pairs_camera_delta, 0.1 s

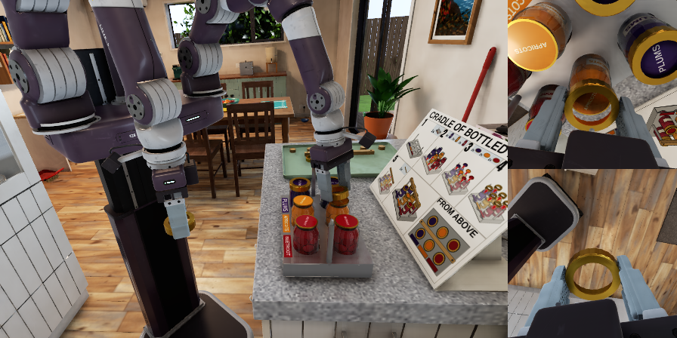R -140 98 515, 6 90 43, 29 40 -87, 55. L 200 52 666, 20 92 33, 80 -35 49, 56. Base. Camera 480, -6 -90 -43

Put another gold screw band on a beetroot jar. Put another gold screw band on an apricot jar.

R: position x=+0 y=+0 z=+0 grip=-10 | L: position x=+0 y=+5 z=+2 rotation rx=-0.4 ry=+0.1 rz=-0.3 grip=-9 | base forward=+0 left=+0 turn_left=+0.0
